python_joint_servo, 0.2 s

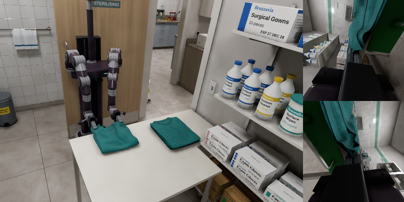R joints -7 88 45 46 7 -86 -90, 576 -155 818, 100 0 -5, 5 0 100, 9. L joints -25 87 53 32 25 -80 -94, 567 57 819, 100 0 -4, -4 0 -100, 6. Torso joints 802. Base. Camera 1854 -492 1815, -74 47 -48, 48 87 10
right.servo_j([-0.117, 1.527, 0.789, 0.799, 0.118, -1.500, -1.578])
right.gripper.move(0.009)
left.servo_j([-0.436, 1.511, 0.922, 0.553, 0.442, -1.391, -1.634])
left.gripper.move(0.006)
torso.move(0.802)
base.move(0.000, 0.000, 0.000)

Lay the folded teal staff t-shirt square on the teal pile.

right.servo_j([-0.114, 1.450, 0.821, 0.855, 0.114, -1.494, -1.570])
right.gripper.move(0.007)
left.servo_j([-0.432, 1.418, 0.967, 0.610, 0.439, -1.373, -1.639])
left.gripper.move(0.005)
